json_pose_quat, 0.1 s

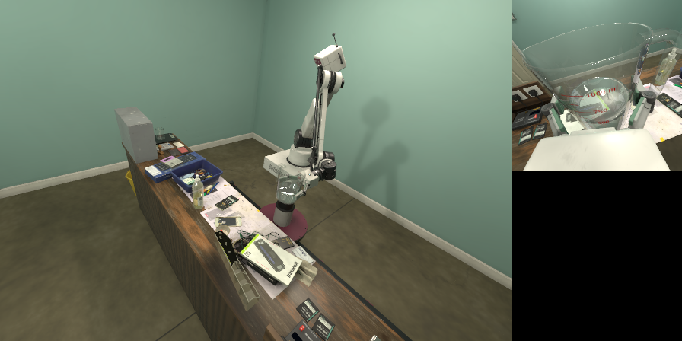R 381 -544 332, -18 -96 -21, -98 19 0, 118. Base. Camera 863 -1180 902, -63 57 -53, 62 78 10
{"arm": {"position": [0.381, -0.544, 0.332], "rotation": [0.485, 0.496, -0.598, 0.402], "gripper": 0.118}, "base": [0.000, 0.000, 0.000]}

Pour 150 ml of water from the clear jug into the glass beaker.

{"arm": {"position": [0.380, -0.544, 0.333], "gripper": 0.086}, "base": [-0.010, 0.000, -0.043]}
